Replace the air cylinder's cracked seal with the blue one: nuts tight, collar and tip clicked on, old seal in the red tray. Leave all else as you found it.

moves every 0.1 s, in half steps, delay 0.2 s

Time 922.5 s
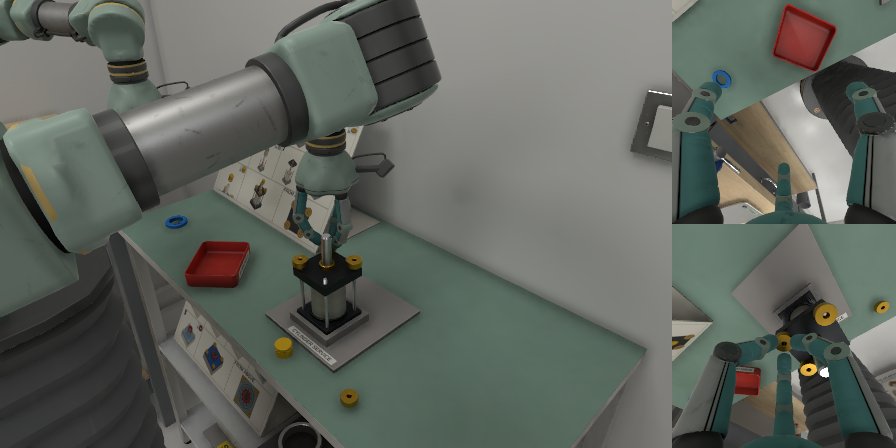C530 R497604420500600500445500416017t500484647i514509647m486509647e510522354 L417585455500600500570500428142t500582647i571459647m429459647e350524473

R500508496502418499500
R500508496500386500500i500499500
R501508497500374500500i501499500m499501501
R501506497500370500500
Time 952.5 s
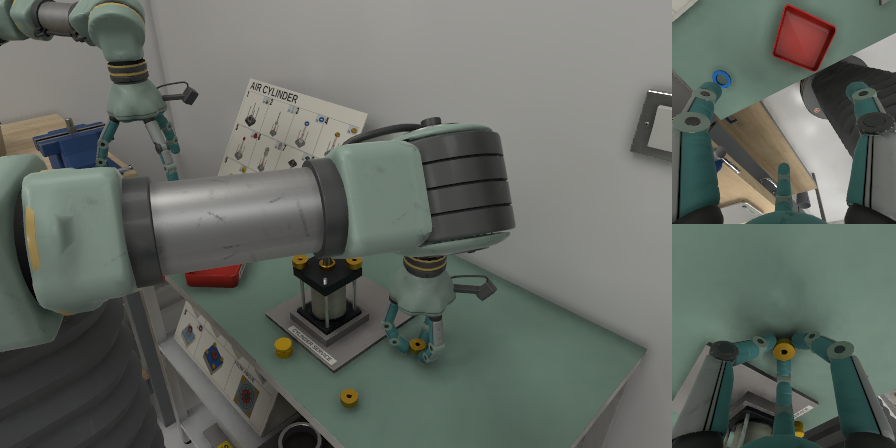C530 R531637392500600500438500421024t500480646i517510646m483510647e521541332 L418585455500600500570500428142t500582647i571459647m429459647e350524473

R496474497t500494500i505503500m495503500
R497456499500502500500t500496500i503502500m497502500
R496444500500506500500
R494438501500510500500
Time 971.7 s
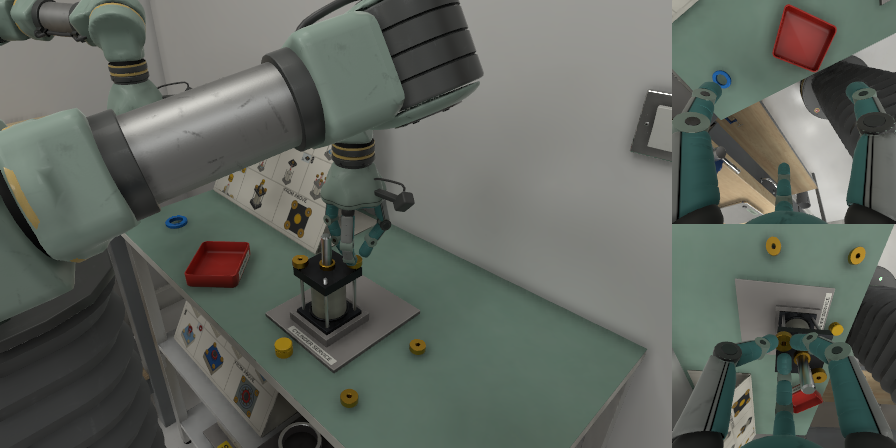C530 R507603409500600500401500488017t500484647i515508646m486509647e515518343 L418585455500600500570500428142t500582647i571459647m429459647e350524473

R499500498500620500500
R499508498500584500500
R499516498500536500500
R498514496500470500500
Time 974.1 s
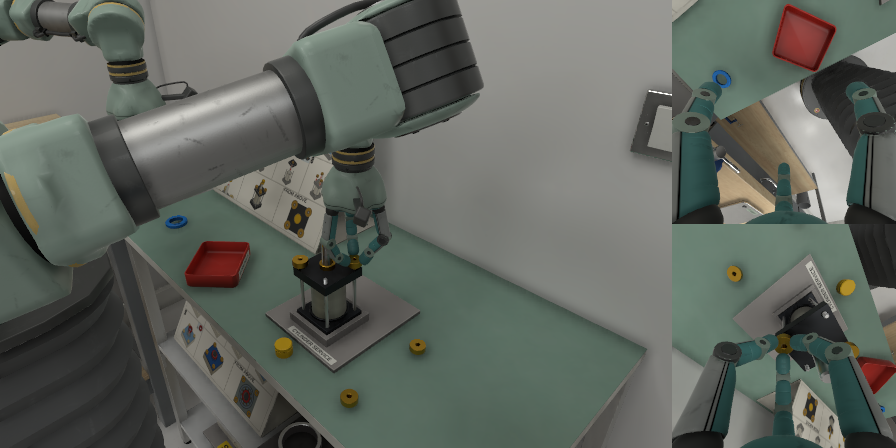C530 R507605409500600500403500524017t500484647i514509646m485507647e515520343 L417585455500600500570500428142t500582647i571459647m429459647e350524473

R498504496500376500500m501502500
R498496496498414501500
R498488496498462501500i500499501
R498486496500528500500
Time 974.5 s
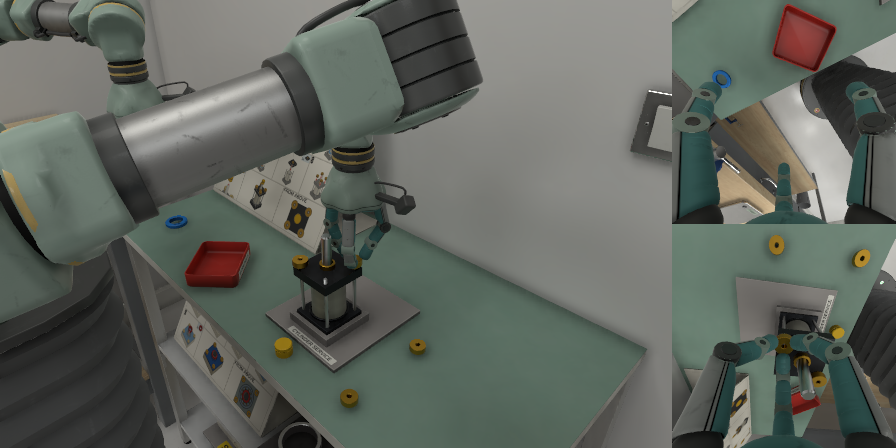C530 R507605409500600500410500456017t500483647i514509646m485508647e515519343 L418585455500600500570500428142t500582647i571459647m429459647e350524473

R500488496500580500500e498494501
R500494496500612500500
R498496496500624500500m500499500
R499498498500626500500i500500499
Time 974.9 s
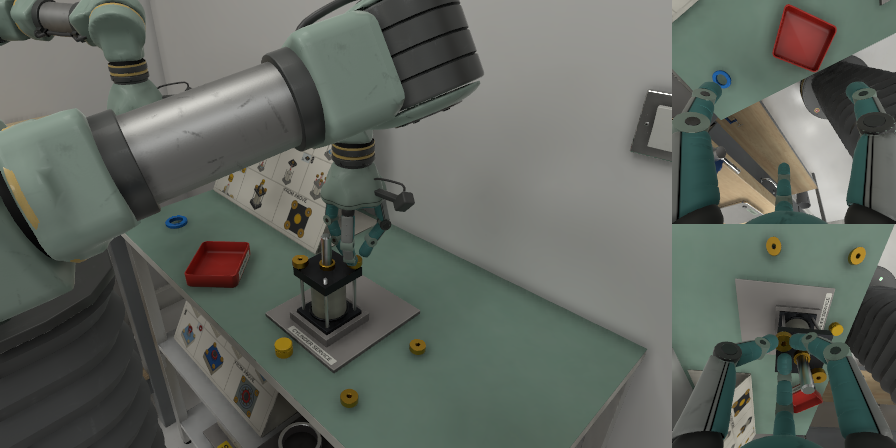C530 R507603409500600500401500488017t500484647i514508647m486509647e515517343 L418585455500600500570500428142t500582647i571459647m429459647e350524473

R499500498500620500500
R501508497500584500500
R499516498500536500500
R498514496500470500500
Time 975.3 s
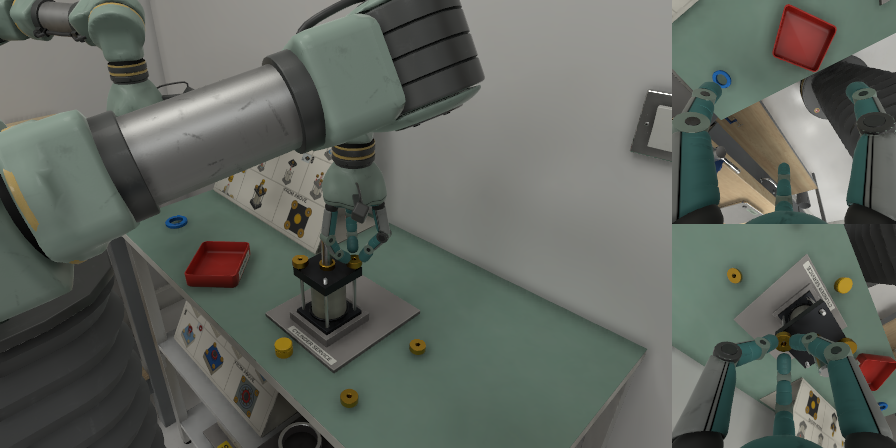C530 R507604409500600500417500555017t500484647i514508646m486508647e515519343 L418585455500600500570500428142t500582647i571459647m429459647e350524473

R498508496500418500500
R498506496500384500500i500501501
R499506498500374500500
R499506498500370500500m500501500
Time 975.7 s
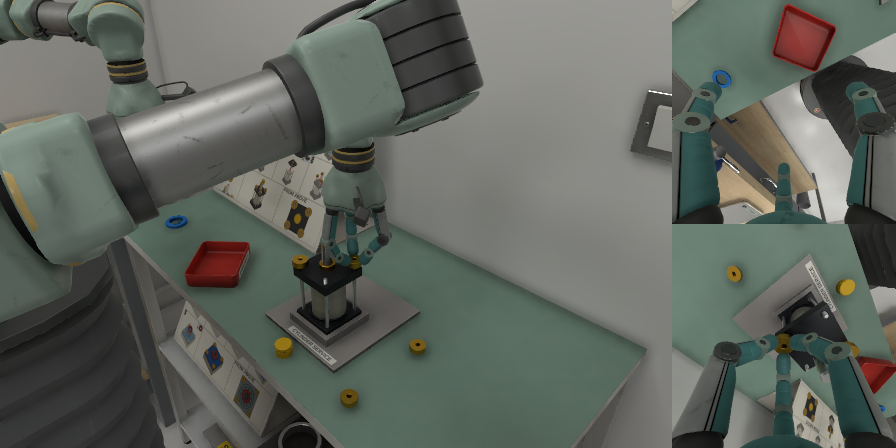C530 R507605409500600500403500524017t500483647i514508646m485507646e515519343 L417585455500600500570500428142t500582647i571459647m429459647e350524473

R498504496500378500500
R498496496500414500500
R498488496500462500500i501499501
R500486496500526500500m501501501
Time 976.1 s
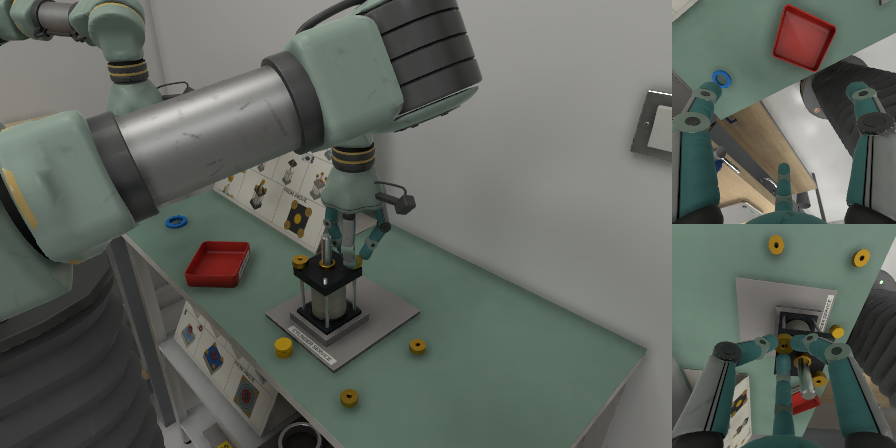C530 R507605409500600500410500456017t500483647i514509647m485508646e515519343 L418585455500600500570500428142t500582647i571459647m429459647e350524473

R500488496500580500500i501499500m501501500
R500494496500612500500i500500499m501500500e499502503
R498496496500624500500
R499498498500626500500m500499500
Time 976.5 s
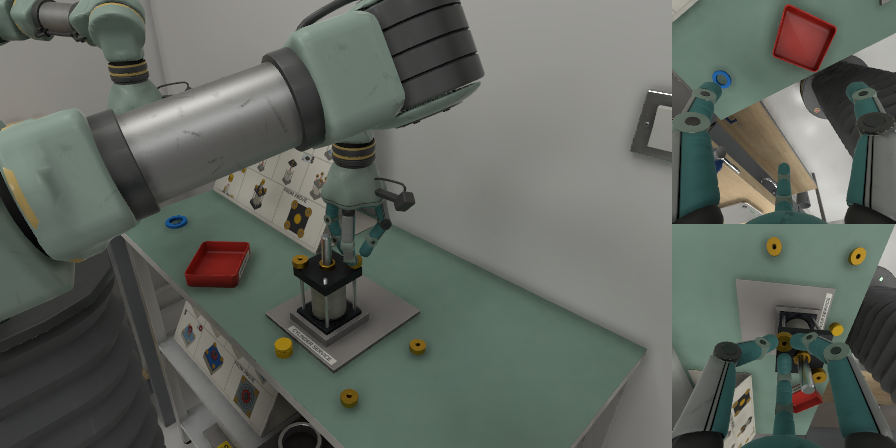C530 R507603409500600500401500488017t500484647i515508647m486509647e515518343 L418585455500600500570500428142t500582647i571459647m429459647e350524473

R499498498500620500500
R499498498500584500500
R499496498500542500500
hold
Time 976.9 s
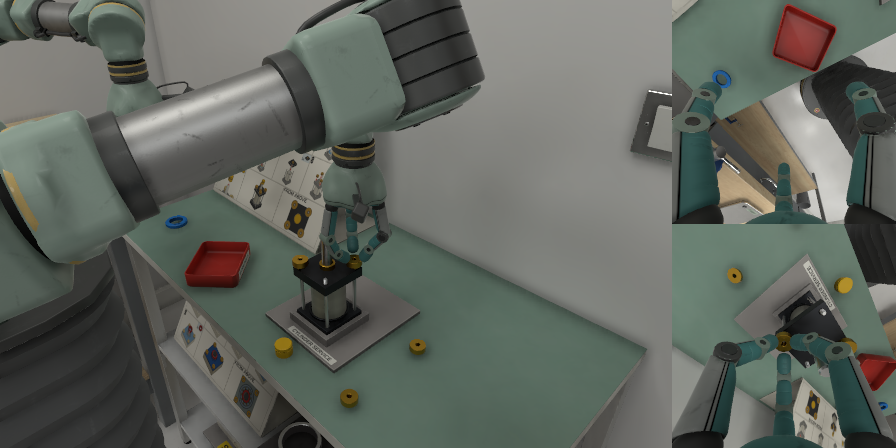C530 R507603409500600500417500555017t500484647i515508646m486508647e515519343 L418585455500600500570500428142t500582647i571459647m429459647e350524473

R498498496
hold
R498500496
R501508497
R501516497500492500500
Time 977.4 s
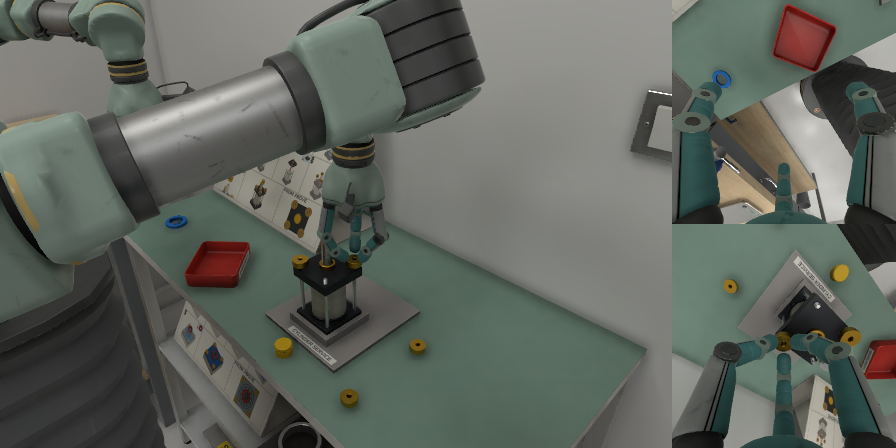C530 R507603409500600500420500560017t500484647i515508646m486508647e515519343 L418585455500600500570500428142t500582647i571459647m429459647e350524473

R499514498500456500500
R498508496500416500500
R498506496500386500500
R498506496500376500500m499502501
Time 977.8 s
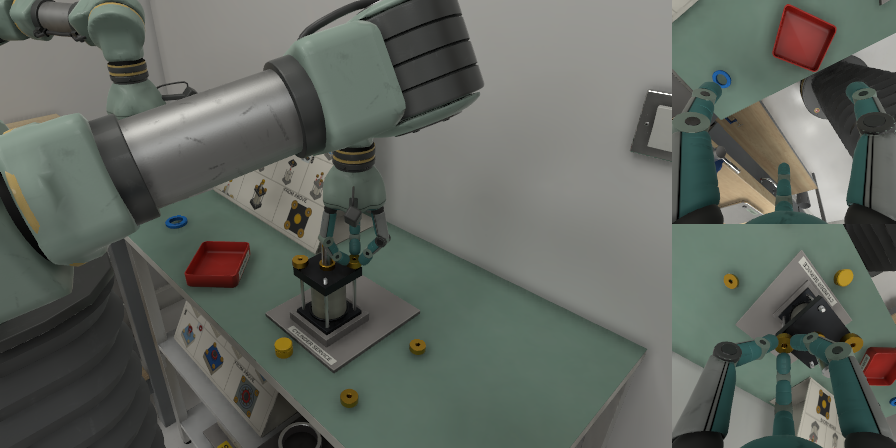C530 R507605409500600500409500541017t500483647i514509646m486507646e515520343 L417585455500600500570500428142t500582647i571459647m429459647e350524473

R500506496500372500500i500499501
R500504496500378500500
R498496496500414500500m499502501
R498488496500464500500m499503501
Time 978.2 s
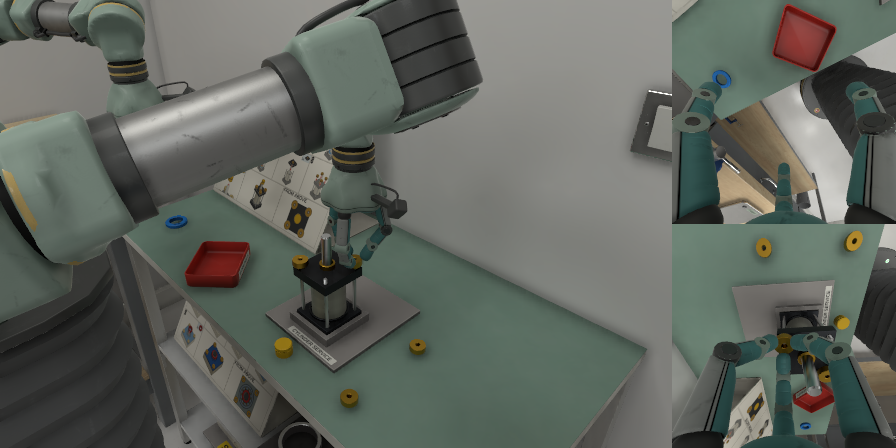C530 R507605409500600501406500467017t500483647i514509647m486507646e515519343 L418585455500600500570500428142t500582647i571459647m429459647e350524473

R498486496498528501500e496490505
R500490496500580500500m500501500
R498494496500612500500m500499500
R498498496500624500500
